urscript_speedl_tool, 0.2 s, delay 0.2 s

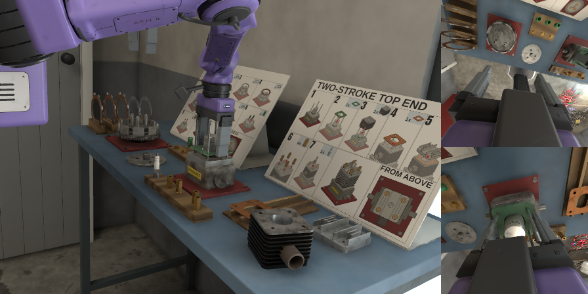R 1 270 940, 0 100 0, 56 0 -83, 77. L -220 67 1183, 0 100 0, 61 0 -79, 94. Base. Camera 371, 2 28 96, 100 -8 0

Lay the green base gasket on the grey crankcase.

speedl(in_tool([-0.002, 0.000, 0.007, 0.00, 0.00, 0.00]), a=5) # right
rq_move(76) # right
speedl(in_tool([0.000, 0.000, 0.000, 0.00, 0.00, 0.00]), a=5) # left
rq_move(0) # left
set_base([0.000, 0.000, 0.00])
